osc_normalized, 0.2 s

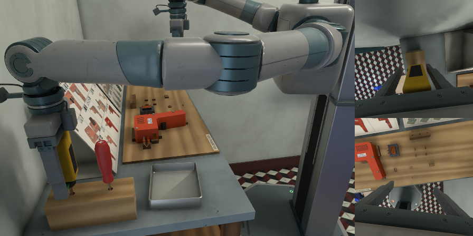R 517 -70 220, 0 0 -100, 0 -100 0, 128. L 678 619 119, 0 0 -100, 28 -96 0, 81. Base. Camera 367 1041 475, 13 -89 -43, -99 -13 -3

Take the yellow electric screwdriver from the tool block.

[0.000, 0.000, 0.000, 0.000, 0.000, 0.000, -1.00, 0.003, -0.029, 0.026, 0.000, 0.000, 0.000, -0.26, 0.000, 0.000, 0.000]
